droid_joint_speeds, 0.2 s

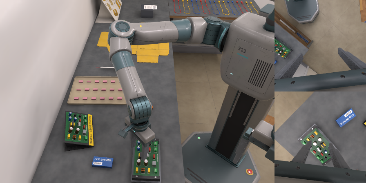R joints 99 33 -112 98 -85 72 72, 625 -175 127, 0 0 -100, -16 -99 0, 63. L joints 115 43 -96 106 111 -96 63, 558 227 362, 0 0 -100, 0 100 0, 128. Torso joints 702. Base. Camera 1044 204 992, -53 -50 -68, -69 73 1

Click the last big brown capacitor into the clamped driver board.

[0.04, 0.03, -0.03, 0.07, 0.00, -0.03, 0.03, 0.20, 0.00, 0.00, 0.00, 0.00, 0.00, 0.00, 0.00, 0.00, -0.002, 0.000, 0.000, 0.00]
